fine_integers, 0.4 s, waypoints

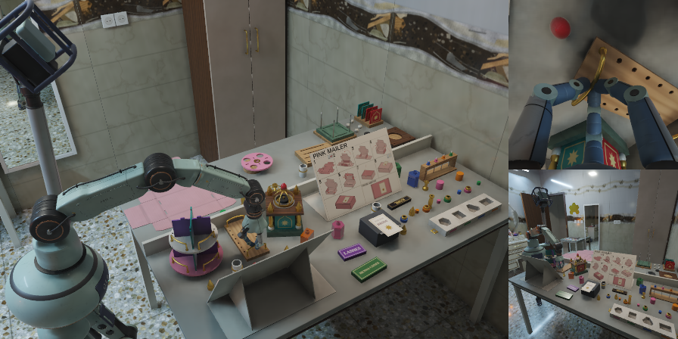R 648 110 50, -1 0 -100, -35 94 0, 3, tips 0 -13 146, 7 5 145, -5 4 146. Base. Camera 557 -1178 1271, 6 83 -56, 99 -10 -4
64837,11007,5023,5612,-30849,-18,285,0,-1290,14622,710,474,14532,-517,448,14577,0,0,0

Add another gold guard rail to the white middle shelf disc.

63565,11482,20733,2607,-31153,176,0,0,-438,14175,-145,-100,14040,310,-252,14052,-9,12,0
